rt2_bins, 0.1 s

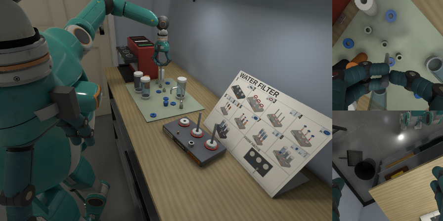R 260 -320 350, 0 0 -100, 0 100 0, 126, tips 0 -75 146, 12 74 147, -12 74 147. L 348 607 161, 1 0 -100, 91 -41 1, 0, tips 0 10 130, 12 -6 130, -12 -7 131. Base. Camera 398 -478 571, -1 83 -56, 100 4 5

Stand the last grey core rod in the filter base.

0 128 128 128 128 128 128 0 128 128 128 128 128 128 128 128 128 134 109 136 128 128 128 255 128 128 128 128 128 128 128 128 128 128 128 128
